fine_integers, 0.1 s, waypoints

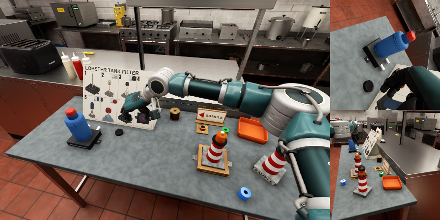R 576 127 993, 31 1 -95, -1 100 1, 56, tips 15 11 124, 23 82 125, 6 82 126, -10 40 66, -21 39 59. Base. Camera 140 1 1397, 77 2 -64, 3 -100 0
57622,12748,99257,-149,28255,149,5624,1520,1114,12415,2333,8235,12539,647,8241,12554,-1016,3999,6561,-2112,3856,5922,0,0,0

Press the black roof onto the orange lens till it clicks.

58908,17321,96415,-205,28211,262,5531,1528,1093,12412,2429,8240,12539,644,8250,12552,-1030,4016,6535,-2067,3861,5923,-12,0,-1
